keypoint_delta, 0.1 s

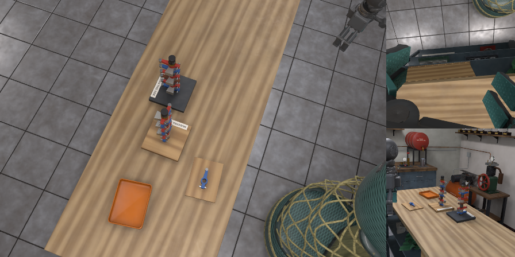R 624 1077 803, 0 100 0, -67 0 -74, 112. Camera 1364, 4 93 37, 100 -4 0

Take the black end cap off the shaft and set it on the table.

R500500501
